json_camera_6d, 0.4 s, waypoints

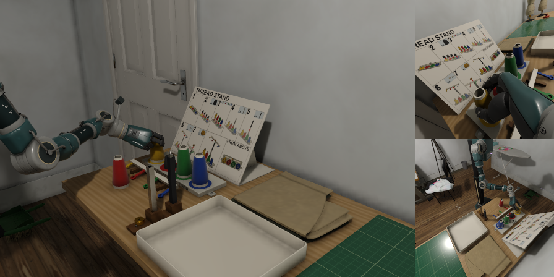R -203 10 1418, 41 32 85, 86 16 -48, 37, tips 15 21 124, 24 71 125, 7 74 125, -10 43 56, -22 42 51. Base. Camera 1384, -2 -94 -35
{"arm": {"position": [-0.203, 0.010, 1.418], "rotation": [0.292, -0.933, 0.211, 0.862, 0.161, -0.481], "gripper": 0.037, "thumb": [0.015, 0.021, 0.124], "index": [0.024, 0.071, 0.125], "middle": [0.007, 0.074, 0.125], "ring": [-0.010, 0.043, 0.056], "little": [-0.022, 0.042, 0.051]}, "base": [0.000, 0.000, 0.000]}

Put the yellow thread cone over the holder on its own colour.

{"arm": {"position": [-0.203, 0.011, 1.419], "rotation": [0.291, -0.932, 0.216, 0.866, 0.160, -0.474], "gripper": 0.042, "thumb": [0.015, 0.018, 0.124], "index": [0.024, 0.074, 0.125], "middle": [0.007, 0.077, 0.125], "ring": [-0.010, 0.042, 0.056], "little": [-0.021, 0.041, 0.051]}, "base": [0.000, 0.000, 0.000]}
